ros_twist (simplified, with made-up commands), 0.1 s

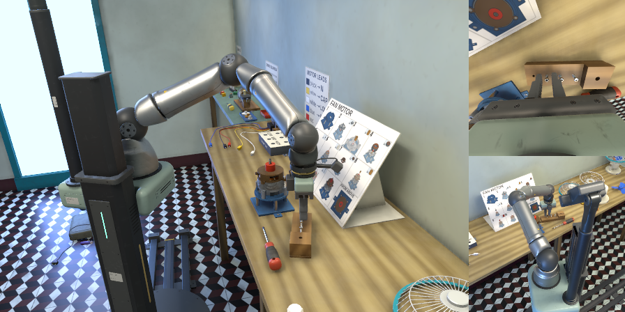R -67 -574 51, 0 0 -100, -99 -17 0, 19. Base. Camera -994 -691 610, 88 29 -38, 29 -96 -7

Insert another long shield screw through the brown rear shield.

twist: {linear: {x: 0.000, y: 0.000, z: 0.000}, angular: {x: 0.00, y: 0.00, z: 0.00}}
gripper: {position: 0.000}
cmd_vel: {linear: {x: 0.000, y: 0.000}, angular: {z: 0.00}}
